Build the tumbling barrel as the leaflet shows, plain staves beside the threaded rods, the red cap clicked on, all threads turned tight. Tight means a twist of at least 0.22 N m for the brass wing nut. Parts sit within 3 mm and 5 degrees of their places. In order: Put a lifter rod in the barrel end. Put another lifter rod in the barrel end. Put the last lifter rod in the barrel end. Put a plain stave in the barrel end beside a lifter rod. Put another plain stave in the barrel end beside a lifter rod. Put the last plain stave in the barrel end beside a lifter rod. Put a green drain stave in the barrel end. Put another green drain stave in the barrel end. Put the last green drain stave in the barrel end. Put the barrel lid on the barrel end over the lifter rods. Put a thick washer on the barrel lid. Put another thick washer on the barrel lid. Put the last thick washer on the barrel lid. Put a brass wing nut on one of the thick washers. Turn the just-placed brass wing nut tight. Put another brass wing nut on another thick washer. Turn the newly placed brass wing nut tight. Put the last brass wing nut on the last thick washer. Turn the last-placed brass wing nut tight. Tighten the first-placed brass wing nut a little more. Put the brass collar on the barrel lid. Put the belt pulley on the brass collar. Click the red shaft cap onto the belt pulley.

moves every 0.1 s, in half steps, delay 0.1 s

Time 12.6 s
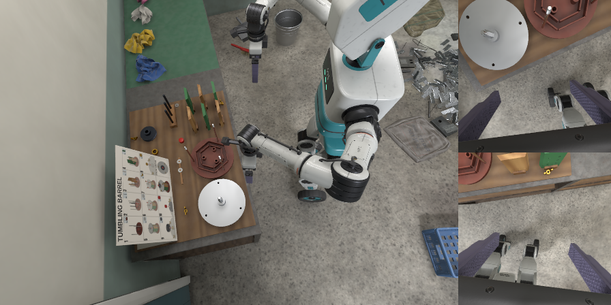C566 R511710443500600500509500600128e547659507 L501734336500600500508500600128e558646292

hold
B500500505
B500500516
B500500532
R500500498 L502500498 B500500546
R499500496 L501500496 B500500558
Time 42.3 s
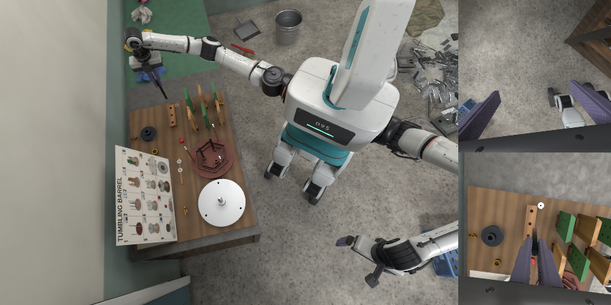C566 R396720437499600501598500520011e464684451 L590734250500600500416500554128e656646280

R550494435e525482530
R564498422e530474532
R568500420e527470526
R567500418e519468515
R565500418e515462508
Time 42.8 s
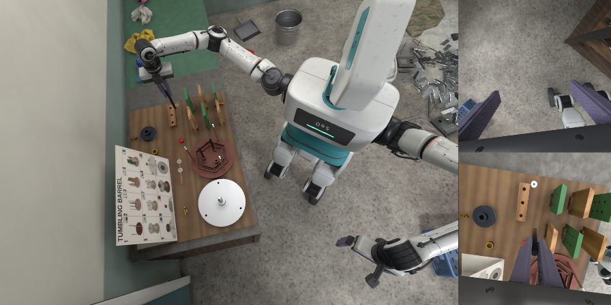C566 R412720417499600501598501520011e471676458 L590734250500600500416500554128e656645280

R565500418e508464499
R567500418e497484492
R565502418e486506486
R563506418
R563514418
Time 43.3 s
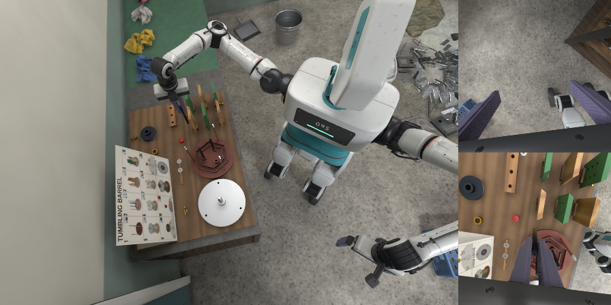C566 R430721395499600501598501520011e469674456 L590734250500600500416500554128e656646280

R564526420
R560538425
R555550430
R552558434
R552562436
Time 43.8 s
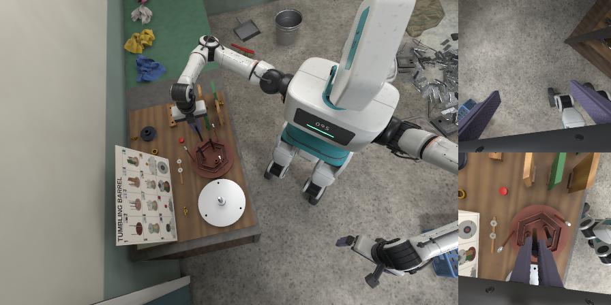C566 R445731377499600501598501520011e462681448 L590734250500600500416500554128e656646280

R550562437
R549562439
R539558453
R524550472
R512532488
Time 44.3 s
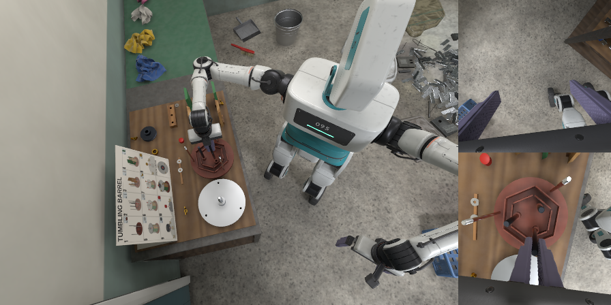C566 R457749361499600501598501520011e455697434 L590734250500600500416500554128e656646280

R503512495
hold
hold
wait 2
R498502500
R498506500500500498500
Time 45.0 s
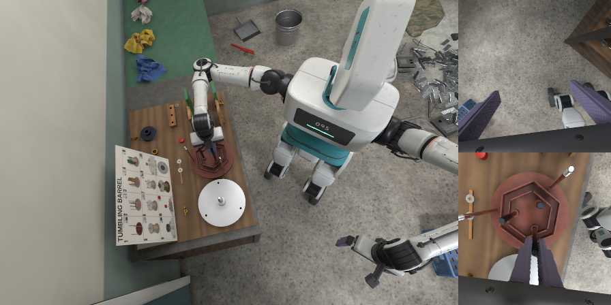C566 R458750361499600500598501520011e455698434 L590734250500600500416500554128e656646280

R498508502
R500510502
R500510500
R500510500
R500510500
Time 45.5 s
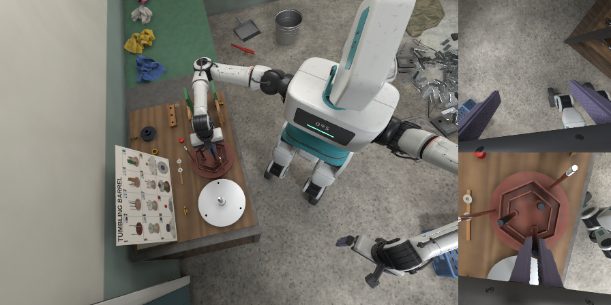C566 R458753361500600500598500520011e455697435 L590734250500600500416500554128e656646280

R500510500
R500510500
R500510500
R500510500
R500510500
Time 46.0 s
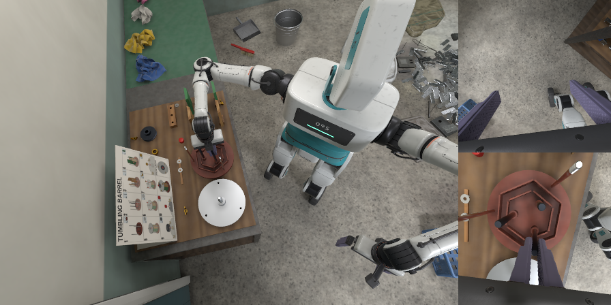C566 R457756361500600500598500520011e455698435 L590734250500600500416500554128e656646280

R500506500
hold
hold
R500502500500500500511
hold
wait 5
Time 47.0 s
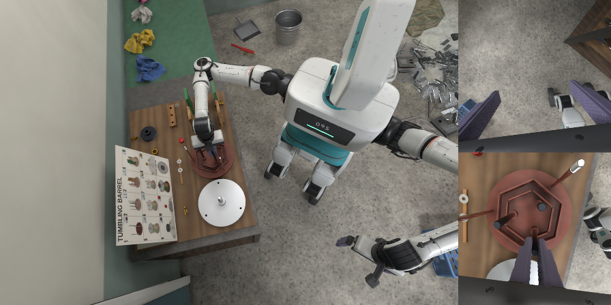C566 R458757361500600500598500520017e455698435 L590734250500600500416500554128e656646280

R500500500
R500486500
R500462500
R500442500
R500430500
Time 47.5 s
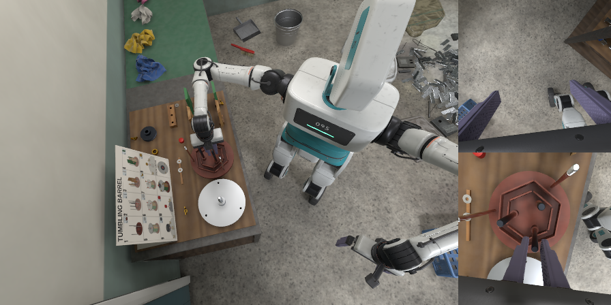C566 R458752361500600500598500520022e455697435 L590734250500600500416500554128e656646280

R487440520502500500503
R466464552
R452484577500500500506
R448494586
R447500584500500500503e559410571
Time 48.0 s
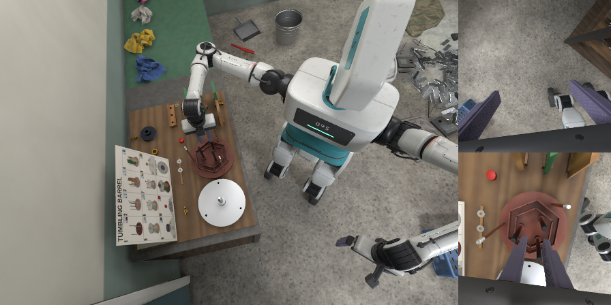C566 R450741373500600500598500520028e459686444 L590734250500600500416500554128e656646280

R445502582
R445504584500500500503
R446506586
R447506584500500502503
R447506582
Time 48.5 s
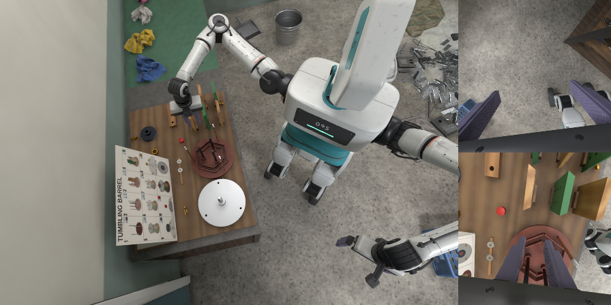C566 R434742399500600500598500520037e476665460 L590734250500600500416500554128e656646280

R453510573
R466520552
R481522530
hold
hold
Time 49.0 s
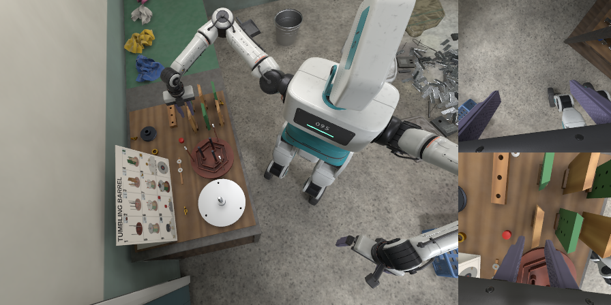C566 R426746411500600500598500521037e479664462 L590734250500600500416500554128e656646280

hold
hold
R502518502
R507536503
R505548503
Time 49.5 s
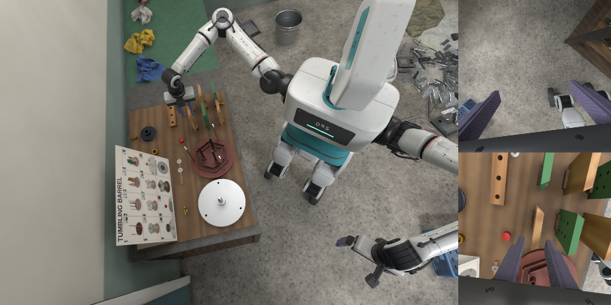C566 R427750411500600500598500520037e479664462 L590734250500600500416500554128e656646280

R502548502
R502540500
R500530500
R500516500
hold
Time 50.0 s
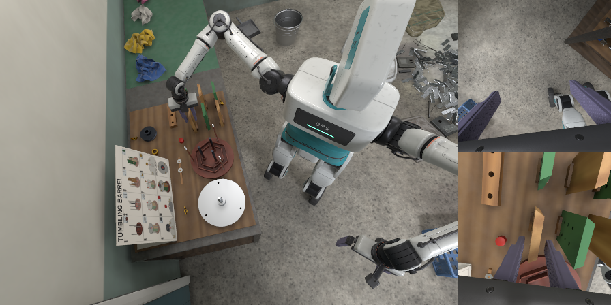C566 R427759412500600500598500521037e477665461 L590734250500600500416500554128e656646280

hold
R500500500500500498463
hold
R500500500500500500500
hold
hold
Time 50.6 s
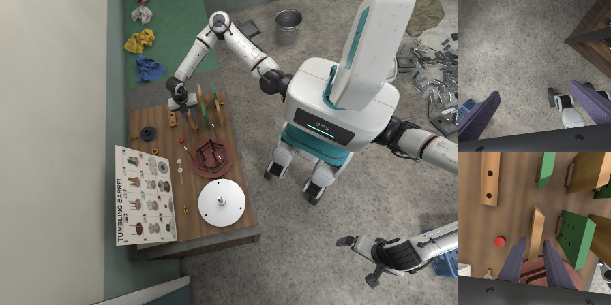C566 R427759412500600500598500520014e477665461 L590734250500600500416500554128e656646280

hold
R500496500
R500476500e505502505
R500454500e510500509
R500436498
R503430491
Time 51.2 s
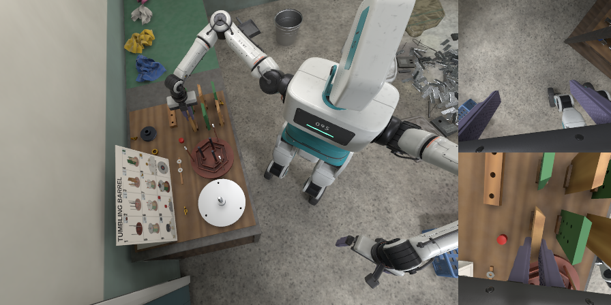C566 R427753412500600500598500520013e479665462 L590734250500600500416500554128e656646280

R507444458
R512464425
R515484408
R516496404
R518500404
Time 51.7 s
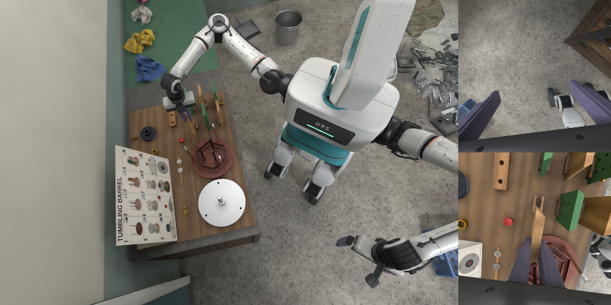C566 R430742395500600501598499520013e470671455 L590734250500600500416500554128e656646280

R518500402
R516502402
R514504404
R515510408
R515518418
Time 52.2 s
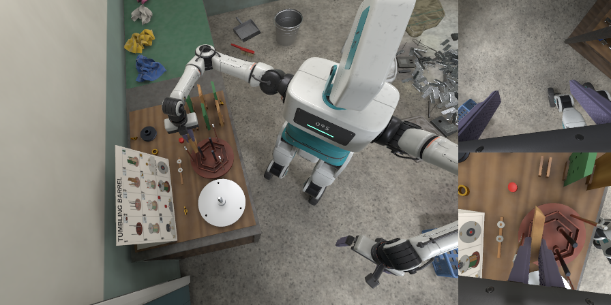C566 R433742371501600501598499520013e457691440 L590734250500600500416500554128e656646280

R510532450
R503540483
R500526500
R500508502
hold
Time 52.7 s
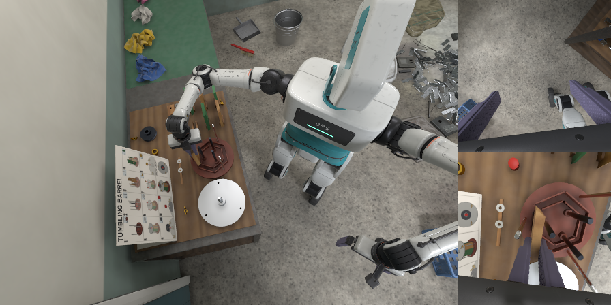C566 R435750360500600500598500520013e454701430 L590734250500600500416500554128e656646280

hold
hold
R498502502
R498508500
R500510500
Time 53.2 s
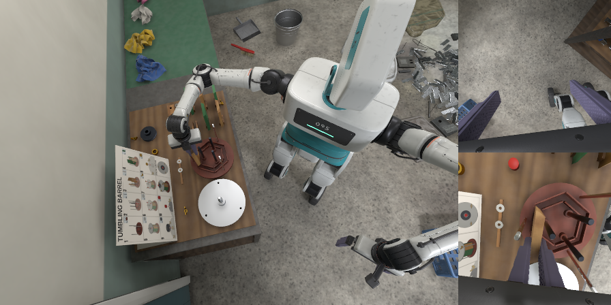C566 R435751360500600500598500520013e454701430 L590734250500600500416500554128e656646280

R502510500
R500510502
R500512500
R500512500
R500510500
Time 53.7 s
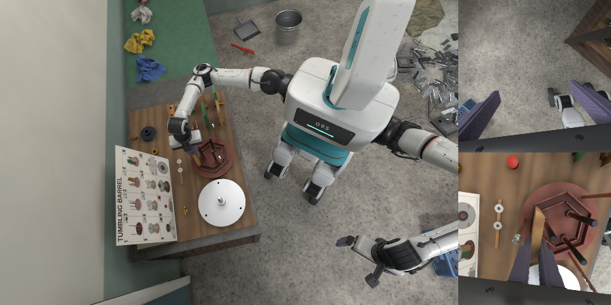C566 R435754360500600500598500520013e454701431 L590734250500600500416500554128e656646280

R500510500
R500510500
R500510500
hold
R500504500
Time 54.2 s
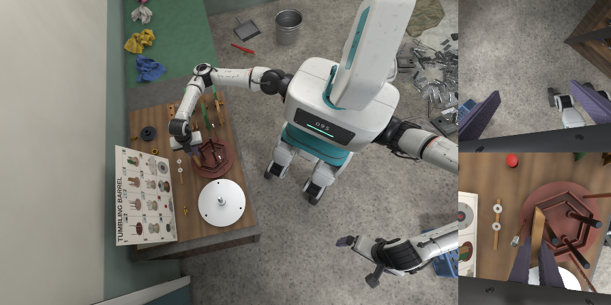C566 R435756360500600500598500520013e454702431 L590734250500600500416500554128e656646280

hold
hold
R500500500
hold
hold
hold
R500500500500500500511
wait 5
R500492500
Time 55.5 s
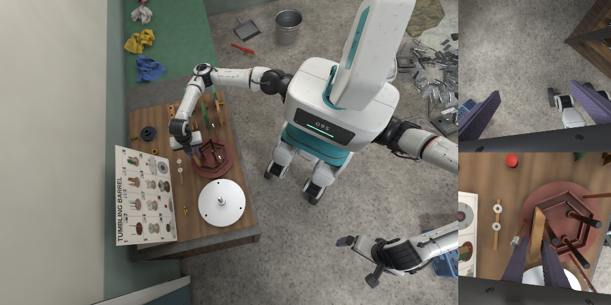C566 R435756360500600500598500520024e454702431 L590734250500600500416500554128e656646280

R500472500
R500452500
R500440500
R500430502e494484489
R499418508e493468493
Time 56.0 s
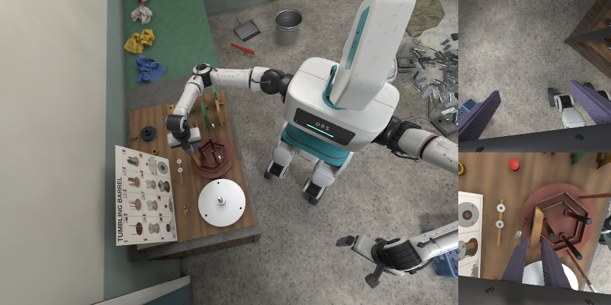C566 R435745360500600500598500521024e453699429 L590734250500600500416500554128e656645280

R498424525500498500503e498458511
R497458557500496500500
R496492582500496500504
R493516590500496500500
R494526582500496500500
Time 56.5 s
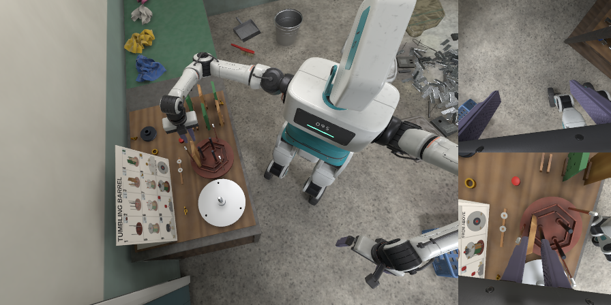C566 R434733374500600500597500523028e459685444 L590734250500600500416500554128e656646280

R495526566500496500500
R497518545
R499508520
R501502504
hold
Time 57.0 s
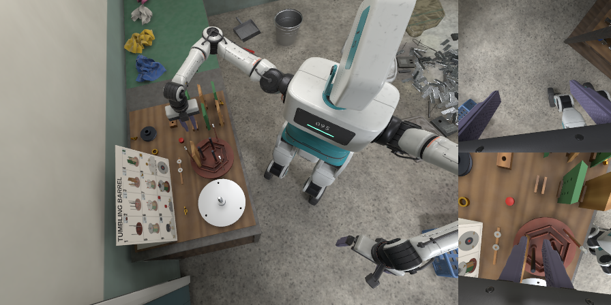C566 R434738386500600500597500525028e467676454 L590734250500600500416500554128e656646280

hold
B500500497
R498500500 B500500484
B500500468
R498502502 L498500500 B500500458
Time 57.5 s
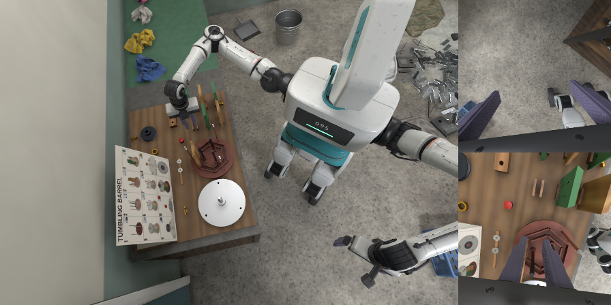C566 R434738393500600500598500520028e470677459 L584734250500600500419500558128e651646277

B500500460
L498500500 B500500474
L500500500
R502498498 L504500499
hold
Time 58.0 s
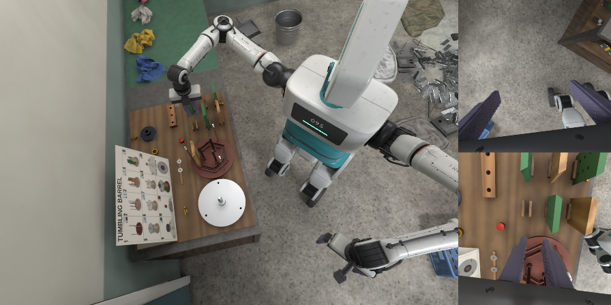C566 R435738406500600500599500512028e477676468 L573734251500600500424500564128e642646272

L500500500
hold
hold
hold
R502502524500498500503
R502506550500498500505
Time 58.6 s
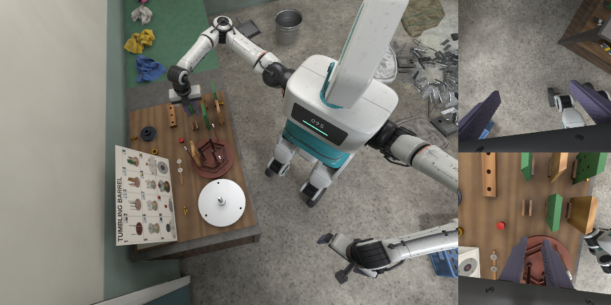C566 R435738406500600500599500513028e478675469 L573734250500600500423500564128e642646272

R504508574500496500500
R506510586500494500503
R505512590500496500500
R505512592500496500500
R505512592500494500500
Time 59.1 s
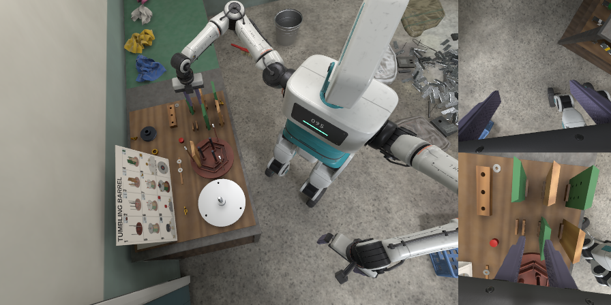C566 R437741428500600500599500517035e495665478 L573734251500600500423500564128e642646272

R505514588500494500503e548492520
R505520566e531502513
R503524542502498500500
R501516520
hold
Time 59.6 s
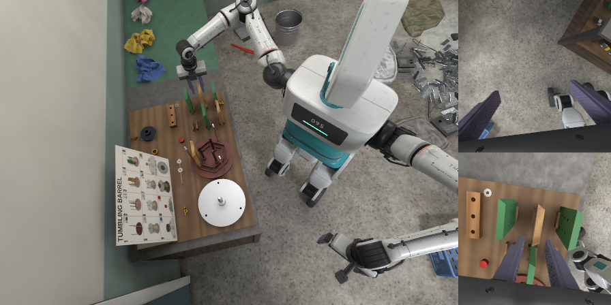C566 R438746446500600500598500521038e503664481 L573734251500600500423500564128e642646272

hold
hold
R502520500
R504538501500502498500
R504546501
R502548500
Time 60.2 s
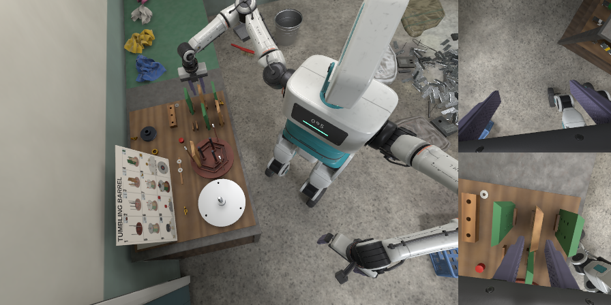C566 R439751446501600500598499520038e502665481 L573734251500600500423500564128e642646272

R500542500
R500530500500500500462
R500514500
hold
R500500500
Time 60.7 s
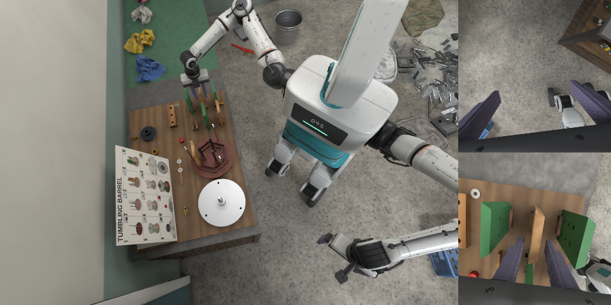C566 R439759446501600500598499520038e500666480 L573734251500600500423500564128e642646272

hold
hold
R500496500
R500476500
R500452498
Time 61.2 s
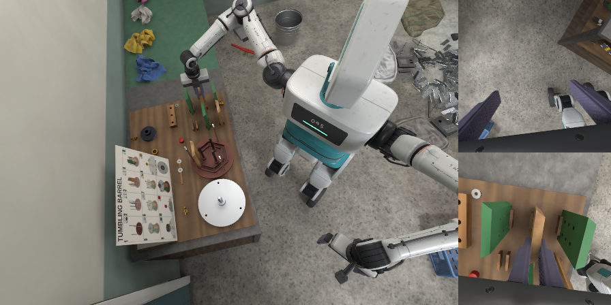C566 R439757446501600500598499520013e500665481 L573734251500600500423500564128e642646272

R492434491502508500500
R485422482502520500500e495494497
R477414473500528500500e485500494
R472410468500532502500
R472408466500534500500
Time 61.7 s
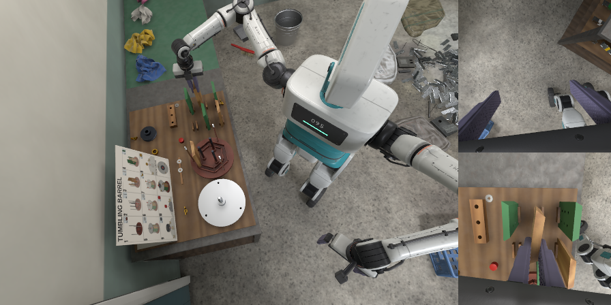C566 R434736440500600500600500500013e498664479 L573734251500600500423500564128e642645272

R472408466500534500500
R472408464500532500500
R472408466500534502500e460484468
R473410460500540502500e471454458
R474418452500546500500e480422442
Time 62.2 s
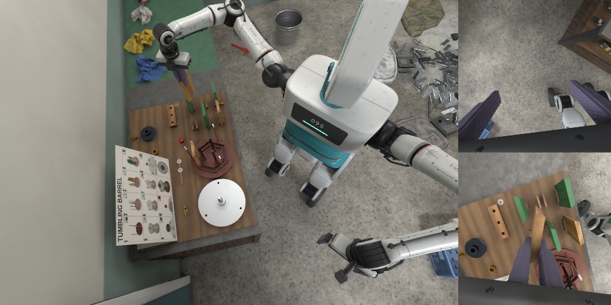C566 R427713432501600500596500471013e489662473 L573734251500600500423500564128e642646272

R477440437500554502500e485418438
R485466423498562502500e486438443
R499486421498566502500
R511496423498566502500
R528500424500566502500e503470469
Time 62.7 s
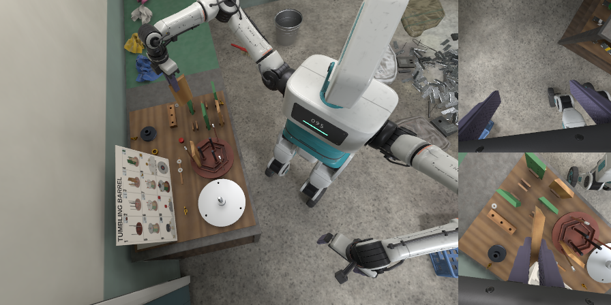C566 R424702414501600501565500424013e484644458 L573734251500600500423500564128e642645272

R540500426500566502500e509470472
R552500433498566500500
R560498437498566500500e519470483
R572502443500566500500e512488498
R577510451500564500500e503502508
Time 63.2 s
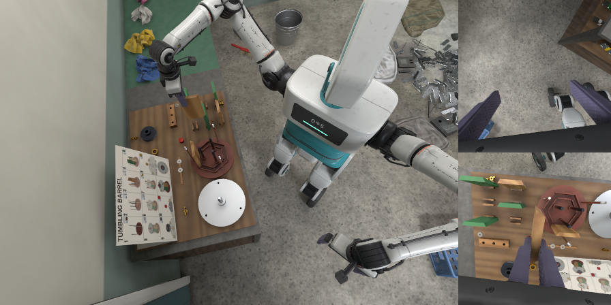C566 R437702394500600501508501400013e487635450 L573734251500600500423500564128e642646272

R566536460498556498500e503502506
R552566471498544498500e493510505
R532588483500526498500e473528509
R513598492e466534506
R504602499
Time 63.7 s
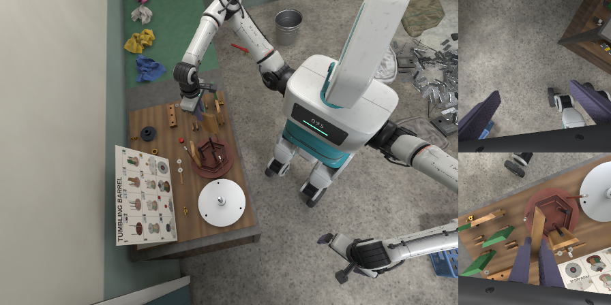C566 R451720386500600501469501405013e484639451 L573734251500600500423500564128e642646272

R502602502
R500598500
R500592500
R500574500
R500552500
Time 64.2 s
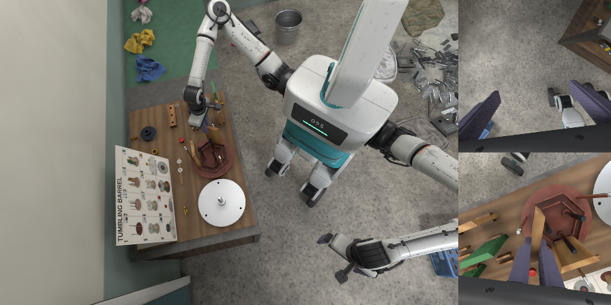C566 R451746386501600501469501405013e475646448 L573734251500600500423500564128e642646272

R502526500
hold
R500498500
hold
hold
R498502502500502502500
